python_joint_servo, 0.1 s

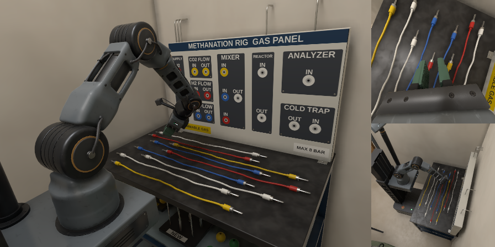R joints -3 43 95 48 59 31, 532 143 112, -10 63 -77, 88 41 22, 22. Torso joints 512. Base. Camera -157 -483 485, 74 57 -35, 58 -81 -10
arm.servo_j([-0.048, 0.746, 1.661, 0.843, 1.022, 0.541])
arm.gripper.move(0.022)
torso.move(0.512)
base.move(0.000, 0.000, 0.000)

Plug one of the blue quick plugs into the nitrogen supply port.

arm.servo_j([-0.060, 0.798, 1.631, 0.960, 1.020, 0.601])
